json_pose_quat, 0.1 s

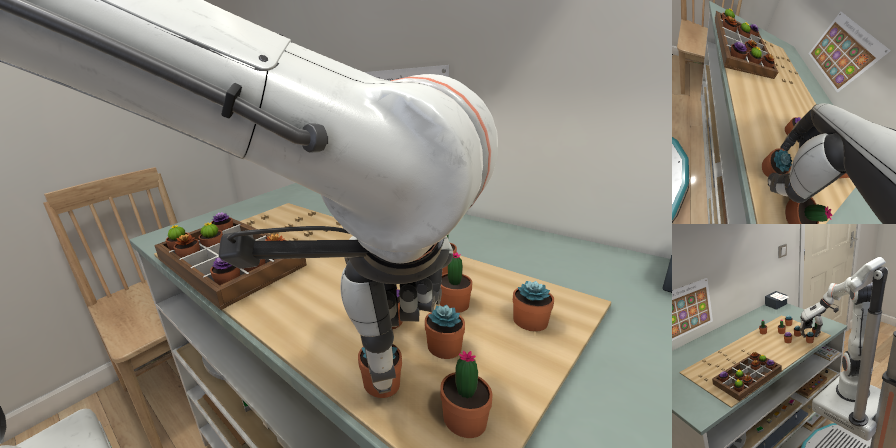R 451 -159 65, 1 0 -100, 71 70 0, 28, tips 21 31 177, 21 99 178, 9 62 96, -14 58 85, -30 57 77. Base. Camera 201 -396 375, 61 70 -39, 72 -68 -10
{"arm": {"position": [0.451, -0.159, 0.065], "rotation": [0.004, 0.384, 0.923, 0.000], "gripper": 0.028, "thumb": [0.021, 0.031, 0.177], "index": [0.021, 0.099, 0.178], "middle": [0.009, 0.062, 0.096], "ring": [-0.014, 0.058, 0.085], "little": [-0.030, 0.057, 0.077]}, "base": [0.000, 0.000, 0.000]}

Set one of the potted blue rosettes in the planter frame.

{"arm": {"position": [0.456, -0.138, 0.090], "gripper": 0.013, "thumb": [0.021, 0.038, 0.176], "index": [0.022, 0.092, 0.177], "middle": [0.009, 0.062, 0.093], "ring": [-0.014, 0.058, 0.083], "little": [-0.030, 0.058, 0.075]}}
